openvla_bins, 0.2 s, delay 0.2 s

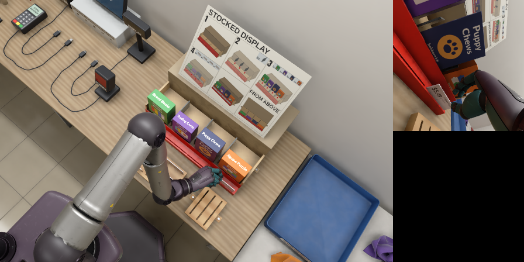R 75 194 1241, 64 36 68, 57 -81 -11, 15, tips 14 32 124, 23 61 126, 6 63 126, -10 41 61, -22 40 56. Base. Camera 1322, 7 -35 -94

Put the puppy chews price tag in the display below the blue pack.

90 118 130 124 123 129 43 128 128 128 128 128 128 128 128 128 128 128 129 128 128 129 128 128 128
